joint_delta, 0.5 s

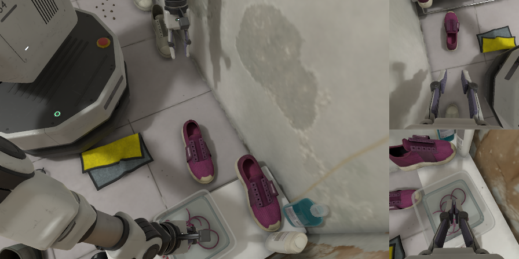R joints 115 20 87 91 -16 48, 692 -340 222, 53 24 -81, 41 -91 0, 2. L joints 143 -4 131 97 -24 -151, 462 156 322, 21 -36 -91, -86 -52 0, 32. Torso joints 30. Camera 648 -360 947, -8 40 -91, 95 32 5

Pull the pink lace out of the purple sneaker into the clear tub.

R428463424345516695498 L500501500500500500500
